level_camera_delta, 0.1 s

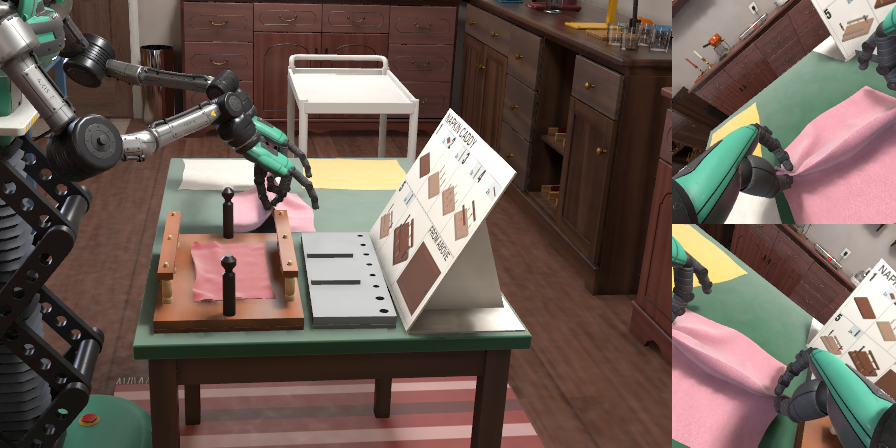R -108 589 1719, -4 100 4, 99 3 11, 39, tips 13 36 125, 21 48 121, 4 131 119, -10 38 59, -21 37 55. L -125 594 1916, 0 100 -5, -99 0 -10, 38, tips 11 -36 125, 21 -48 121, 4 -131 118, -10 -38 58, -21 -37 55. Base. Camera 1406, 1 34 94, 100 -3 0

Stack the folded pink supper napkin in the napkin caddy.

R500500500500500500498t501501500i500498499m500500500r500500500l501500500 L500497500500500500497t502497499i500503499m500501500r500500501l501500500
